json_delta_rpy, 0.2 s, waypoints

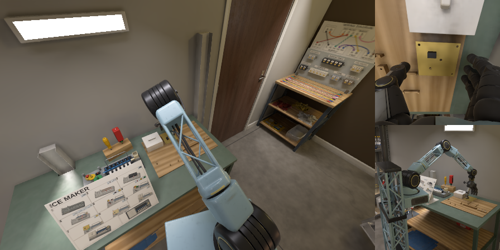R 847 139 68, 1 0 -100, 96 30 2, 133, tips 0 -80 176, 30 78 178, 0 77 178, -30 77 178. Base. Camera 21 184 929, 70 -17 -69, -24 -97 0

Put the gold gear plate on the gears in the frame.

{"arm": {"position": {"x": -0.9, "y": 0.4, "z": -1.4}, "rotation": {"roll": 0.0, "pitch": -0.1, "yaw": 0.1}, "thumb": {"thumb_x": 0.0, "thumb_y": -0.1, "thumb_z": -0.1}, "index": {"index_x": 0.0, "index_y": 0.1, "index_z": 0.0}, "middle": {"middle_x": 0.0, "middle_y": 0.5, "middle_z": 0.0}, "ring": {"ring_x": 0.0, "ring_y": 0.4, "ring_z": -0.1}}}
